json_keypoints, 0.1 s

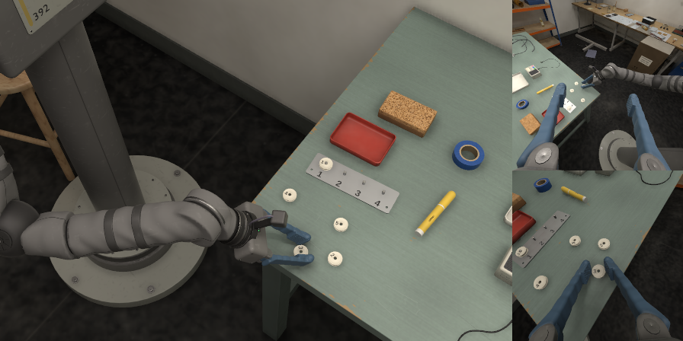R 670 -32 20, 53 49 -69, 67 -74 0, 26. L 397 154 430, 53 -65 -54, -79 -61 -5, 124. Camera 900 -470 1150, -31 40 -86, 80 60 -1
{"right": {"points": [605.8, -89.9, 102.7, 654.0, -14.5, 19.5, 685.3, -48.8, 19.5]}, "left": {"points": [333.0, 231.6, 494.7, 340.3, 109.7, 426.4, 454.1, 197.6, 433.3]}}

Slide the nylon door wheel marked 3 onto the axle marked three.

{"right": {"points": [605.7, -88.3, 107.9, 662.6, -22.8, 24.5, 676.2, -37.7, 24.5]}, "left": {"points": [333.2, 231.5, 494.7, 340.5, 109.6, 426.3, 454.3, 197.6, 433.3]}}
